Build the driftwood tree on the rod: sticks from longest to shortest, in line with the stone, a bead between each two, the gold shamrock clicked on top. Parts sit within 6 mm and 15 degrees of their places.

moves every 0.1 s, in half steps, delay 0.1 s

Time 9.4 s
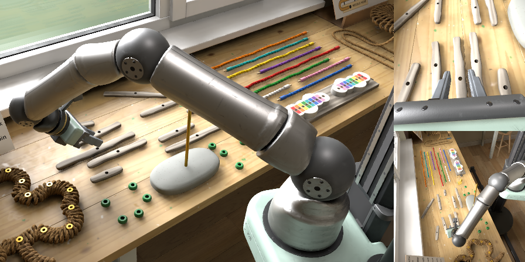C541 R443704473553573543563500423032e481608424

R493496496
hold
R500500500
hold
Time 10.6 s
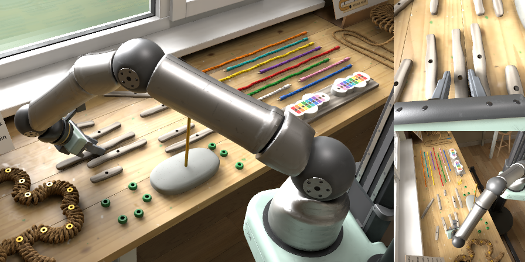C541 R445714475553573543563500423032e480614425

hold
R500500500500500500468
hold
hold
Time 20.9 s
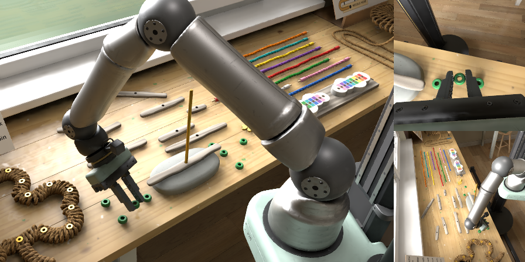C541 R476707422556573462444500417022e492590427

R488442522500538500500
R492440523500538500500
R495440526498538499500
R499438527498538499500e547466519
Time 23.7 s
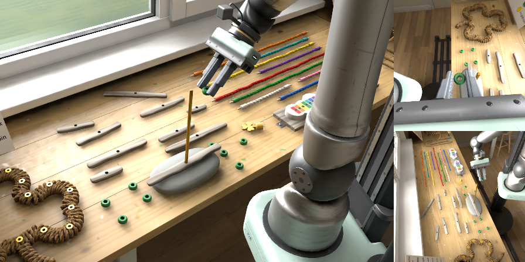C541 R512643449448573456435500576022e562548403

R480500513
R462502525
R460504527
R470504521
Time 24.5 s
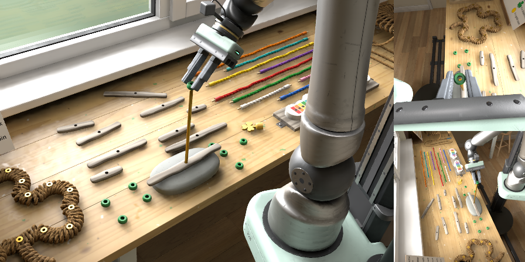C541 R503644455448573456435500576022e556549410

R500528500
R500542500
R500562500
R502580501
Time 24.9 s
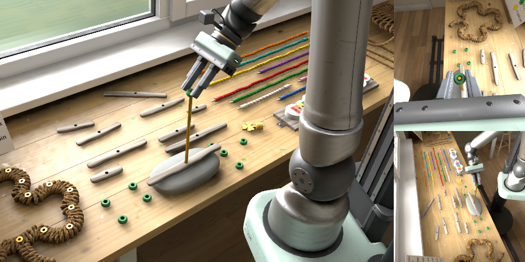C541 R503650455448573456435500576022e554550413

R502594501
R500602500e460530574
R500608500
R499608502
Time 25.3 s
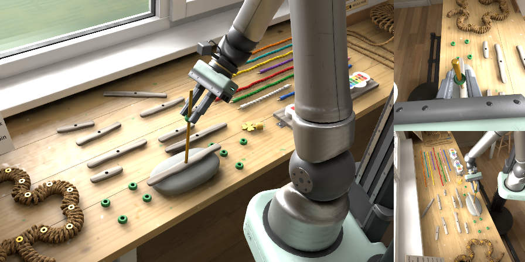C541 R503673455448573455435500576022e543558432

R500606500
R502600501502502501500
R502580501
R500558500
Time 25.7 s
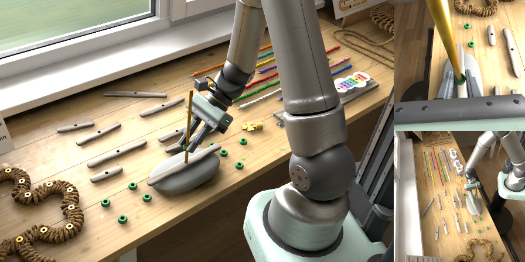C541 R503694455448573456435500576022e536568445

R500534500
R500516500500500500510
hold
hold
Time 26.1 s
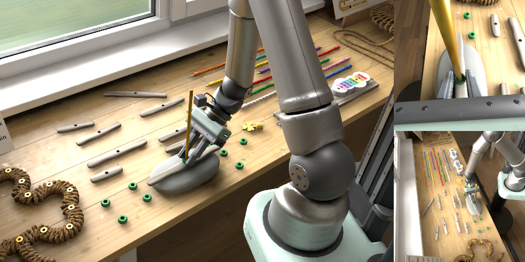C541 R503702455448573456436500577031e533574452

hold
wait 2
R512486509500500500505
R523472523
R534474544
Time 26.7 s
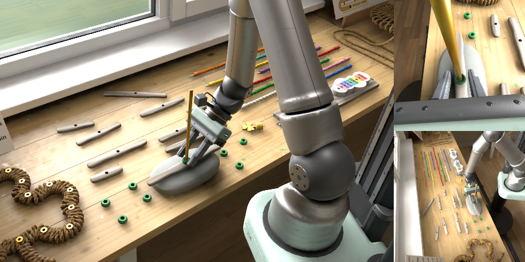C541 R504701455448573456436500576037e534573451

R539484564
R534494583
R525502595
R518514604500502500500
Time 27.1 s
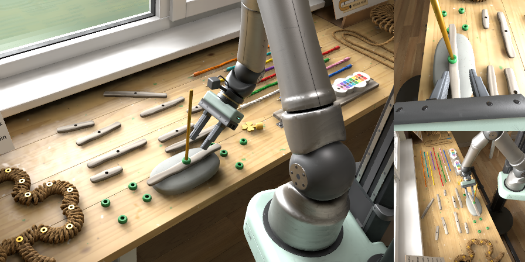C541 R512697472448573456436500577037e538576456

R514522603500504500500
R509526591
R504524571
R502514540
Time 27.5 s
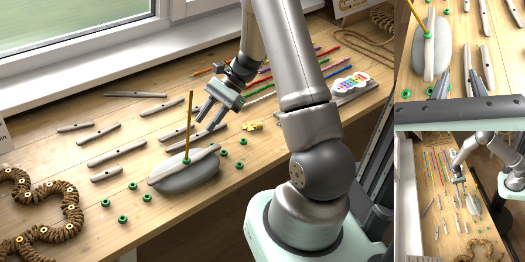C541 R515702493447573456437500577037e538587467

R501504513502502501500
hold
hold
R490524491
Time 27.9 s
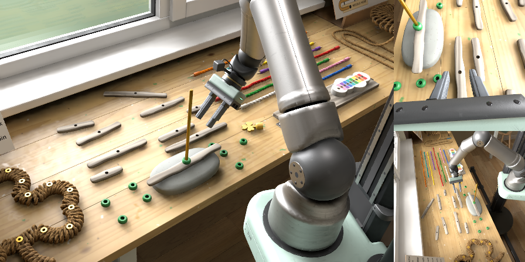C541 R515703496447573457437500578037e538588467

R481544485
R479548484
R483538485
R490524491
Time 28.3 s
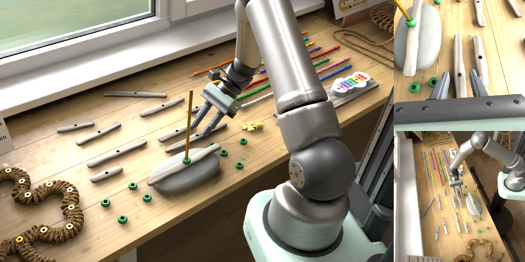C541 R512711493447573457437500578037e536593470

R495514495
R497506497
R498502499
R500500500
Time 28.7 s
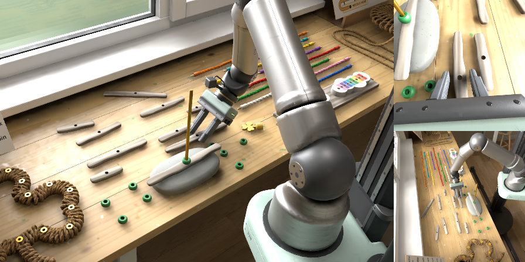C541 R511714492447573457437500578037e535594471

R500500500500500500463
hold
R500500500
hold
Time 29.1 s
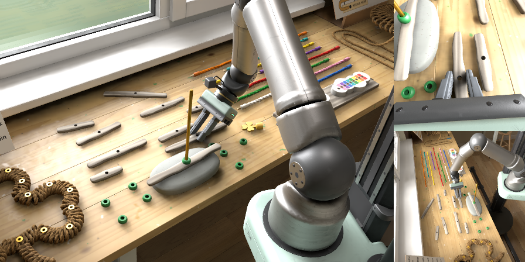C541 R511714492447573457437500578024e535594471

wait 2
R509480506
R516460510
R512442503
R501430490
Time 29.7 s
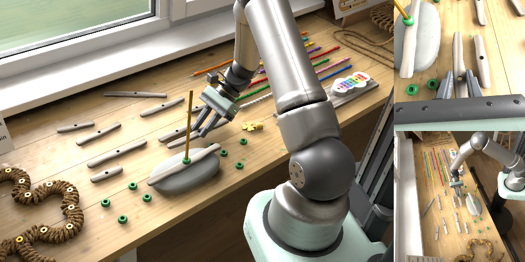C541 R513710493447573458437499578024e536591469

R492418477
R488410468
R483406462498498499500
R480402458
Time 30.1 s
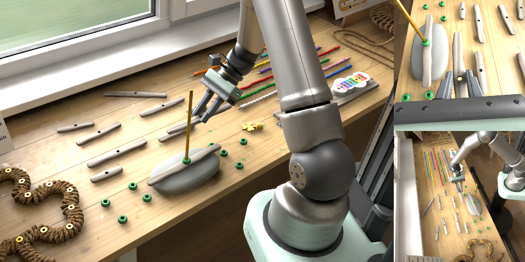C541 R511692489447573458438499578024e538578458

R477402455
R477404455500498500500
R477404455
R475406452
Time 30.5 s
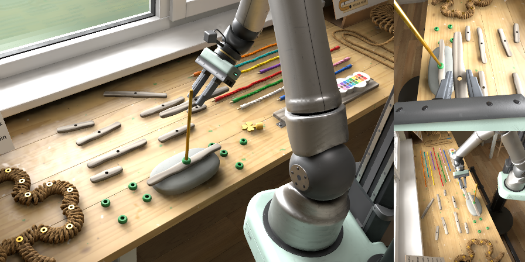C541 R506671479447573457437500577024e541563441

R475408452
R477414455498498499500
R481426462
R483442469499498502500
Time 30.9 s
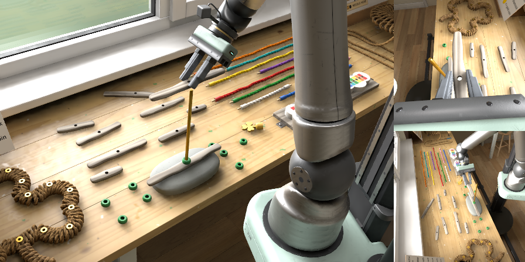C541 R501651469448574457436500577024e547553423

R491466481499498502500
hold
hold
R500500500
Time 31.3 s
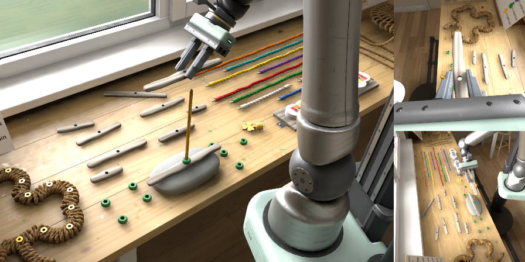C541 R499643464448573456435500576024e551551417

R501500496
R510502478
R517502459
R519502458
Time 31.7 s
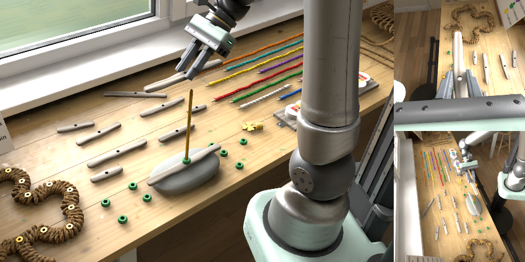C541 R500643461448573456436500576024e554550413

R515504467
R509506482
R504508493
R501510498
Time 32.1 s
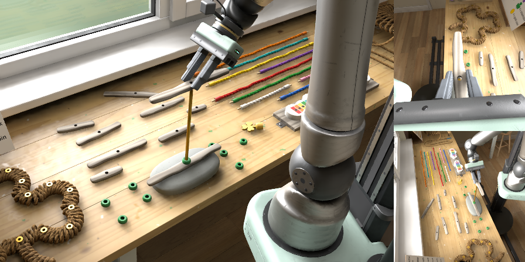C541 R503644455448573456435500576024e556549410

R500516500
R500526500
R500540500
R500558500
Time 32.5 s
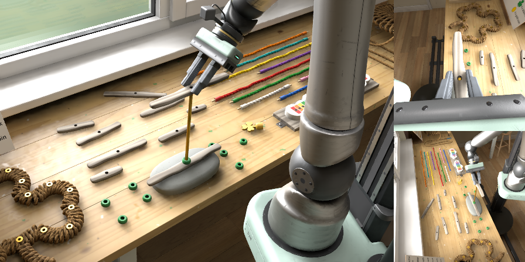C541 R503647455448573456435500576024e555549412

R500576500
R500590500
R500598500
R500602500e460538574
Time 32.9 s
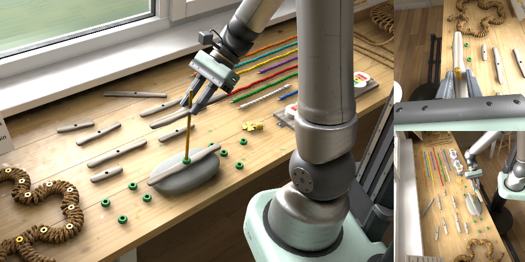C541 R503663455448573456435500576024e547553422

R500602500
R502600501
R500594500
R500576500
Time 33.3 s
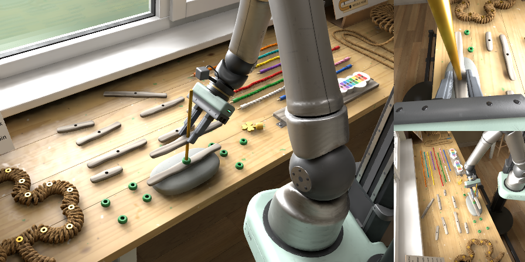C541 R503686455448573456435500576024e538563439

R500556500
R500532500
R500514500500500500513
R500504500
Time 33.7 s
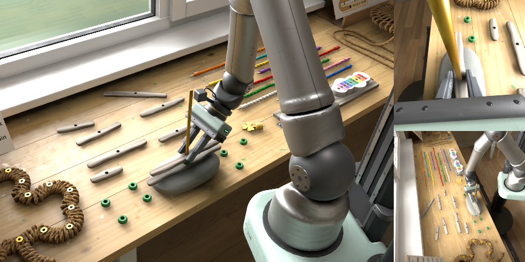C541 R503699455448573456435500576024e533571449

hold
hold
hold
hold
R512486509
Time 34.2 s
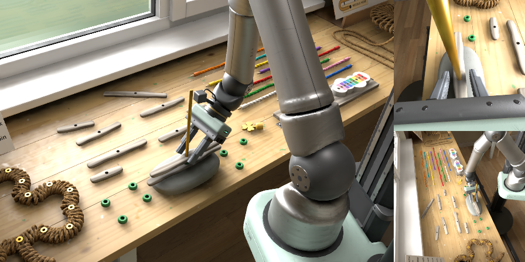C541 R503700455448573456435500576037e533572449

R525470523500498500500
R540462546500490500500
R546466568500478500495
R552476584500470500500
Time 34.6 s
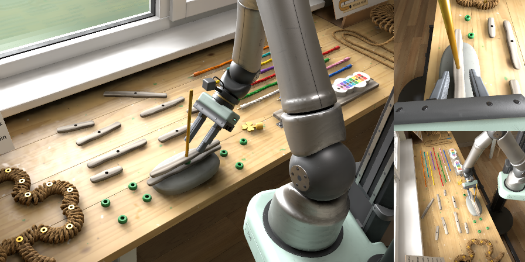C541 R509693462450573453431500573036e536570448

R553492588500464500500
R548516583500462500500
R539540572500462500500
R528556557500466500500
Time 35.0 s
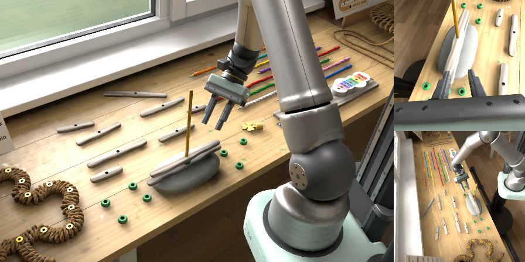C541 R521694481465573442414500551032e536578458

R518558540500472500500
R509536521
R502512507500496500500
hold
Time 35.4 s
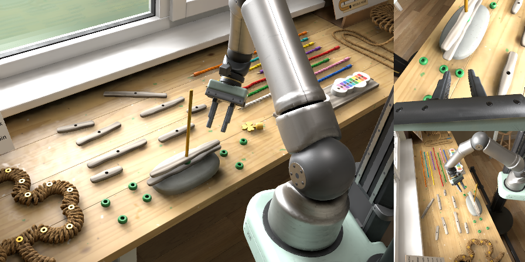C541 R524703488475573436407500536032e534591468

hold
R495522488
R492544477
R490548475
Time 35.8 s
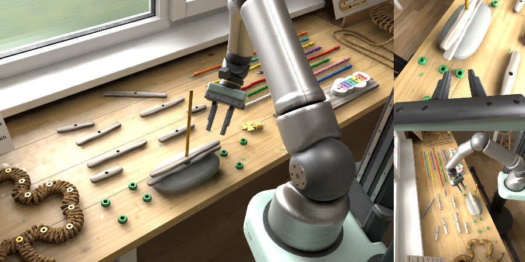C541 R524706486475573436407500536032e533592468

R493538480
R495526486
R498514493
R499506498
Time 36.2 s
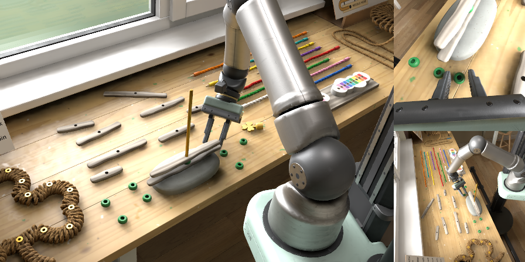C541 R522714482475573436407500536032e531596470

hold
hold
R501500498501500498468
hold
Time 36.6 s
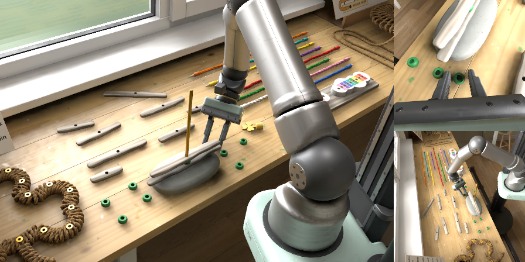C541 R522714482475573436407500536032e531596470

R500500500
hold
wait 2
R504480509
R508460519
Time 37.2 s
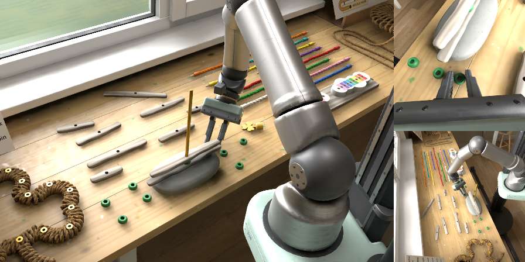C541 R522714482476573436407501536022e531596470

R506442518499504502500
R499430510499508502500
R495418497500512500500
R489410480500516500500
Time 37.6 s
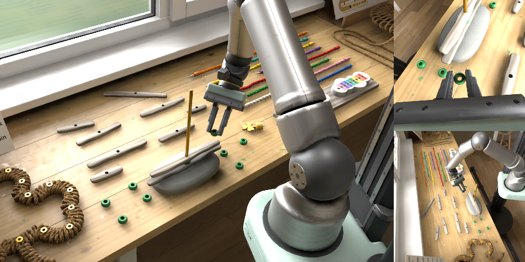C541 R523702486473573437408500539022e534589466

R481404470500520500500
R479402461498522499500
R478402457498522499500
R477404455500522500500
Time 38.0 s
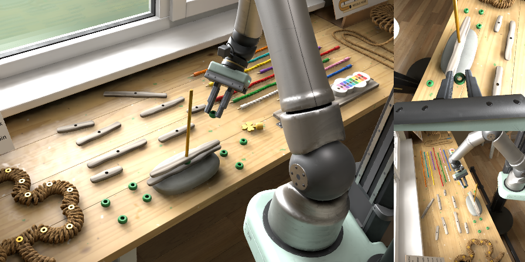C541 R519679478463573443416500554022e539568447

R475404454499522502500
R473406452498522501500
R475410452498520499500
R477414455500520500500
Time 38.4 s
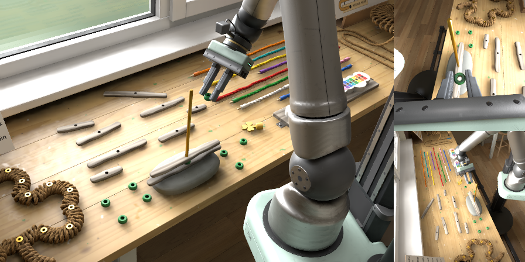C541 R514660469455573449425500566022e545557432

R480426459500518500500
R484442467500514500500
R490466483
R497488495498502501500
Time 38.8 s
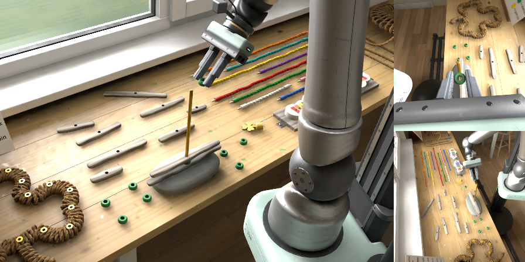C541 R509644460449574456435500576022e555550413

hold
hold
R487502488
R475504479
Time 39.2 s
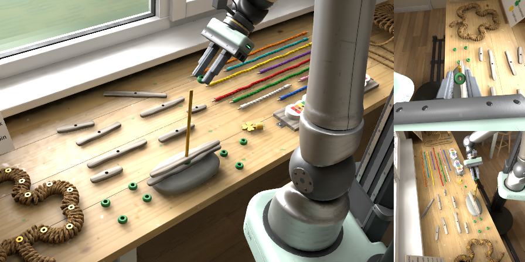C541 R509642460448573456435500576022e556549412

R473504476
R479504484
R488506491
R495508497
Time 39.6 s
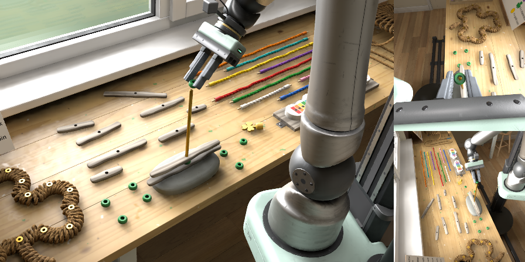C541 R504643455448573456435500576022e556549410

R500510500
R500514500
R500526500
R500540500
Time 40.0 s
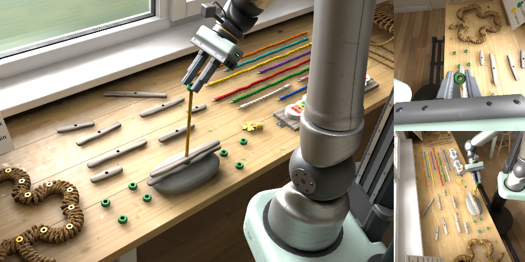C541 R503646455448573456435500576022e555549411

R500556500
R500570500
R500584500
R500592500
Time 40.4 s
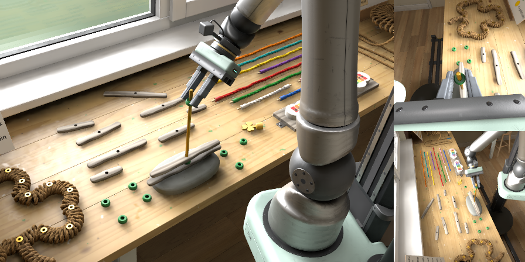C541 R503658455448573455435500576022e549552418

R500596500e460534566
R502596501e463540571
R502594501
R500590500
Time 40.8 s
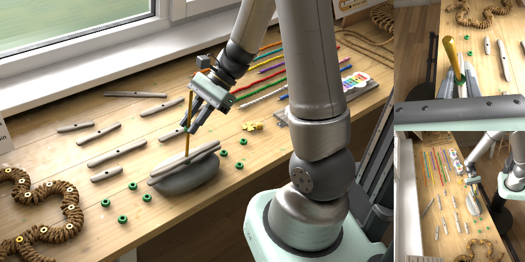C541 R503678455448573455435500576022e540559433

R500574500
R500552500
R500530500
R502514501502500499510
